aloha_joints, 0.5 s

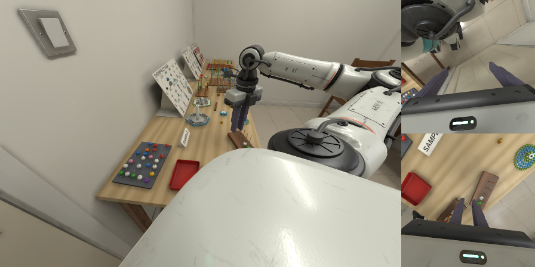R joints 80 120 -70 118 -80 97 31, 210 -540 144, 0 0 -100, -53 -85 0, 24. L joints 20 117 29 136 -35 101 -126, 195 285 290, 0 0 -100, 0 100 0, 128. Torso joints 286. Base. Head -60 39. Camera 113 -74 486, 39 -67 -63, -87 -50 0
[0.357, 2.035, 0.507, 2.376, -0.610, 1.764, -2.197, 1.00, 1.394, 2.101, -1.227, 2.067, -1.401, 1.695, 0.547, 0.19, 0.286, 0.000, 0.000, 0.000, -1.045, 0.688]

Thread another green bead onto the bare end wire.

[0.357, 2.034, 0.507, 2.376, -0.611, 1.764, -2.197, 1.00, 1.325, 1.776, -1.171, 2.164, -1.437, 1.672, 0.652, 0.19, 0.286, 0.000, 0.000, 0.000, -1.045, 0.688]
